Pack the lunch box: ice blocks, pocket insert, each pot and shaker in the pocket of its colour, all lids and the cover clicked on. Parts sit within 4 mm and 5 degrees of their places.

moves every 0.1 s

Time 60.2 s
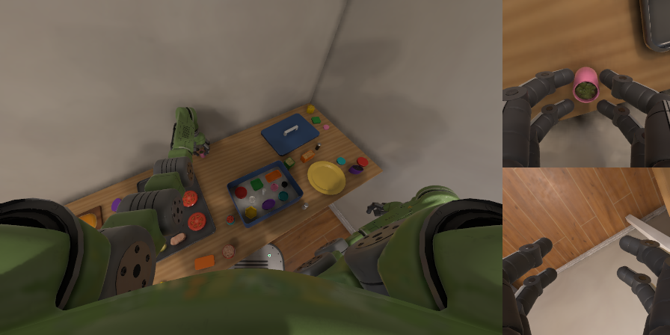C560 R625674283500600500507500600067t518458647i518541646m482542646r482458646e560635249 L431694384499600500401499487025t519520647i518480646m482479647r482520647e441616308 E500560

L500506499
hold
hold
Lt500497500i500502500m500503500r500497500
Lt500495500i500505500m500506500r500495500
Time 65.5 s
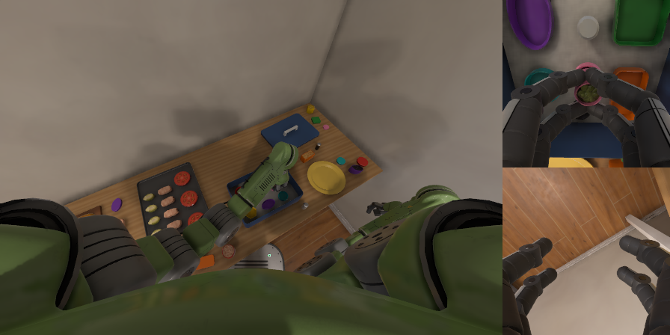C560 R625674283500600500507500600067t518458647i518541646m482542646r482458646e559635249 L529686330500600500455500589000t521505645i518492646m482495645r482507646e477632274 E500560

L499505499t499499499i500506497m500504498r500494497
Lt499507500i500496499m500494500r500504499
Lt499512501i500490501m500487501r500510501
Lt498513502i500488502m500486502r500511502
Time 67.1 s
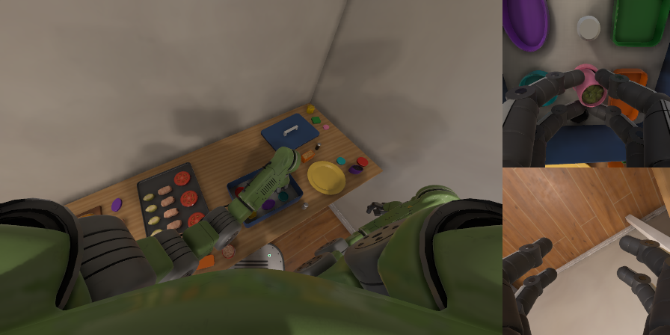C560 R625674283500600500507500600067t518458647i518541646m482542646r482458646e559635249 L529687330497600508455492589010t520516645i518490644m482491644r482510644e476633271 E500560

L502501494508500504500t499501501i500496502r500505502
L501501495502500501500i500496502m500496502r500505502
L500500497496500498500t499500500i500497501m500497501
L499499499491500495500i500497501
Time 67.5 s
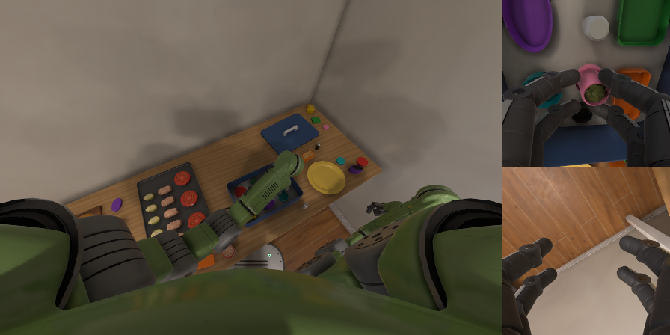C560 R625674283500600500507500600067t518458647i518541646m482542646r482458646e559635250 L530688329496600509455491589018t520519647i518486646m482486646r482513645e476634270 E500560

L499499499490500495500m500498500r500503501
L499501499493500496500r500503501
L500503499t499499500
Lr500503501
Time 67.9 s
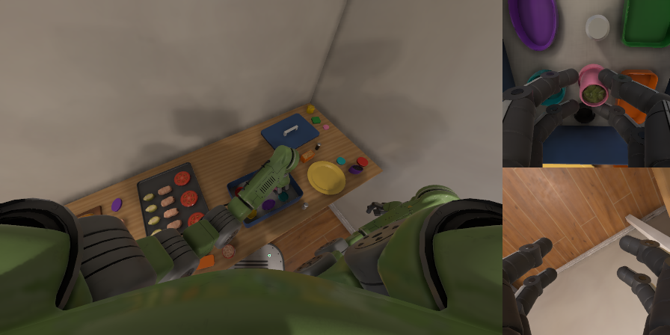C560 R625674283500600500507500600067t518458647i518541646m482542646r482458646e559635249 L530688328501600500455500589019t519519646i518484646m482485646r482515646e476633273 E500560

hold
L499501498i500499500
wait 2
L499502499
L498504500
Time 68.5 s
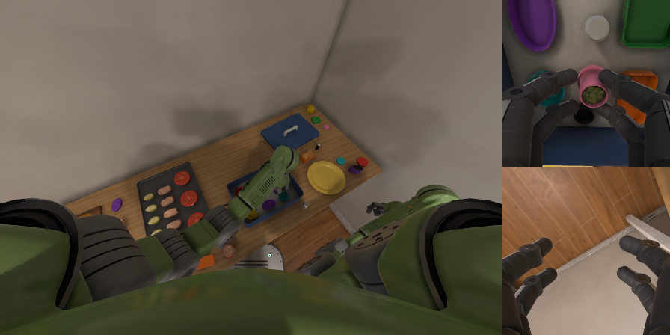C560 R625674283500600500507500600067t518458647i518541646m482542646r482458646e559635249 L530688328501600500455500589020t519519647i518483647m482485646r482516646e476633273 E500560

L498504501
L498504502
L498503502
L498502502i500499500m500497500r500501500
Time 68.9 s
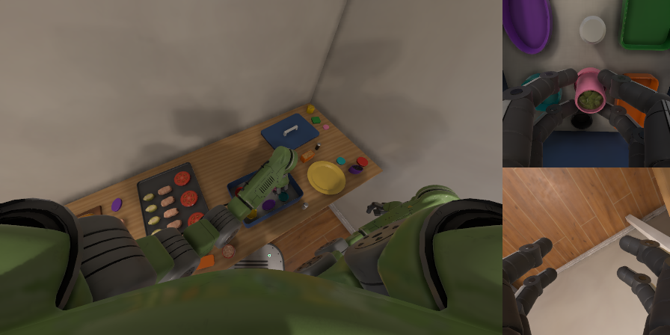C560 R625674283500600500507500600067t518458647i518541646m482542646r482458646e559635249 L529691329501600500455500589019t519519646i518483647m482485646r482517646e476633273 E500560

L498501502i500498500m500497501r500502500
L498500502t500502500i500496500m500495501r500504500
L498500501t500504500i500494500m500494500r500506500
Lt500504500
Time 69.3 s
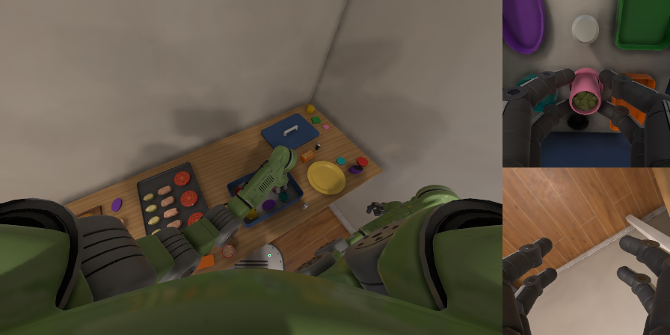C560 R625674283500600500507500600067t518458647i518541646m482542646r482458646e559635249 L529691330501600500455500589025t519521646i518480647m482480647r482520646e476633273 E500560

Lm500497500
Li500499500
hold
hold
R494500507500498500500 L499490499
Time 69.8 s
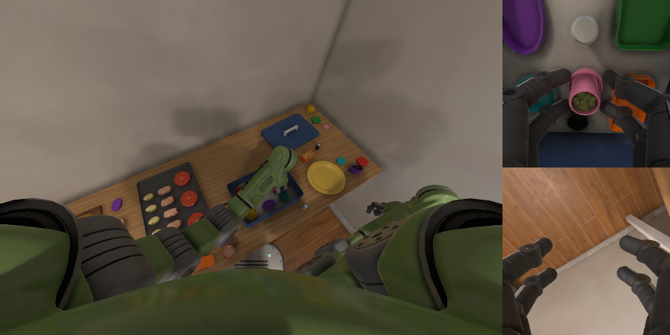C560 R625674283500600500506500600067t518458647i518541646m482542646r482458646e559635249 L529691330501600500455500589030t519523646i518477647m482477647r482523647e476633273 E500560

R487500516500497500500m500499500e496497501 L498479499e501499501
R479500527500495500500e495497502 L492467500
R473500535500493500500i500499500r500501500 L482463500
R469499540500491500500t500501500m500499500 L467471500
